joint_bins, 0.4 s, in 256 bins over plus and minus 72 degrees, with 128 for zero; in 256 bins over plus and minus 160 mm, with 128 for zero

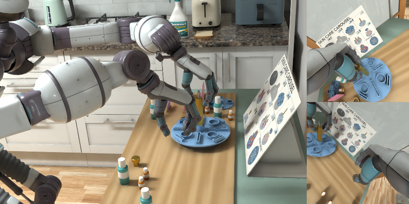R joints 134 61 -91 102 -99 64 -153, 802 -293 213, -1 0 -100, 95 30 -1, 38, tips 21 29 153, 34 87 155, 9 87 155. L joints 120 30 -78 96 57 -80 59, 847 9 166, -1 -1 -100, -99 11 1, 28, tips 22 -34 153, 34 -82 155, 9 -82 154. Torso joints 330. Base. Camera 963 -1377 821, -18 89 -42, 98 16 -8

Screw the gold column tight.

128 128 128 128 128 128 128 81 128 128 128 128 128 128 128 128 128 133 111 121 114 124 85 196 60 128 128 128 128 128 128 128 128 128 129 128 128 128
